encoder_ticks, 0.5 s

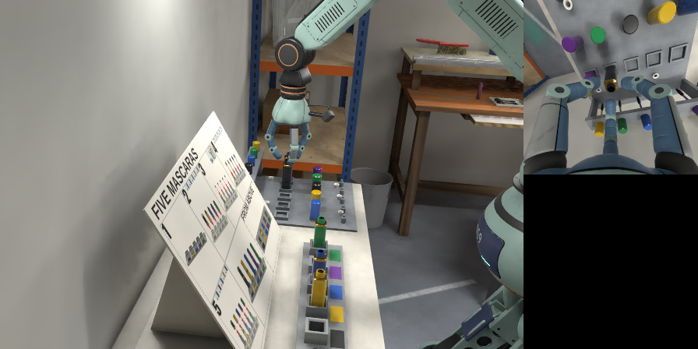R joints 20 37 92 3 45 -68, 499 -190 93, 0 -1 -100, 70 71 -1, 36, tips 0 -26 147, 22 13 147, -23 13 146. Torso joints 280. Base. Camera 430 977 559, 10 -91 -41, -99 -13 4
2276,2465,3090,2084,2556,1278,36,0,-26,147,22,13,147,-23,13,146,280,0,0,2048

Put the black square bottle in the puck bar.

2275,2479,3089,2083,2541,1279,26,0,-21,147,17,10,147,-20,11,147,280,0,0,2048
